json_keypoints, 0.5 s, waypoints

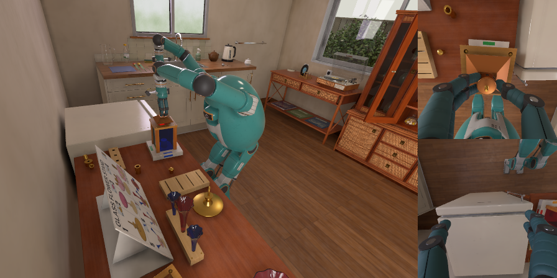R 324 -415 330, 0 0 -100, 0 100 0, 126, tips 0 -75 146, 12 74 147, -12 74 147. L 456 -11 249, -1 1 -100, -7 -100 -1, 25, tips 0 22 145, 12 -19 146, -12 -21 146. Base. Camera 818 1031 737, -47 -72 -51, -86 51 8
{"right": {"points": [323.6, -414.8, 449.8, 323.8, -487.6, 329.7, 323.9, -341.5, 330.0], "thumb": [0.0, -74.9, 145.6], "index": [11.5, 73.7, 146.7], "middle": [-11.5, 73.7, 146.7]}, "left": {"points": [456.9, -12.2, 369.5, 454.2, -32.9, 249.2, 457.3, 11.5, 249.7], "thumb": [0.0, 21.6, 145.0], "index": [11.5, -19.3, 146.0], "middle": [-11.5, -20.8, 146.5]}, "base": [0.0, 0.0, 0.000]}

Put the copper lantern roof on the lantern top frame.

{"right": {"points": [323.5, -413.8, 449.9, 323.4, -486.8, 329.9, 323.6, -340.7, 329.9], "index": [11.5, 73.6, 146.8], "middle": [-11.5, 73.6, 146.8]}, "left": {"points": [457.0, -12.4, 357.5, 454.7, -26.1, 237.3, 456.8, 4.6, 237.7], "thumb": [0.0, 20.6, 145.0], "index": [11.5, -18.3, 146.0], "middle": [-11.5, -19.8, 146.5]}, "base": [0.1, 0.0, 0.000]}
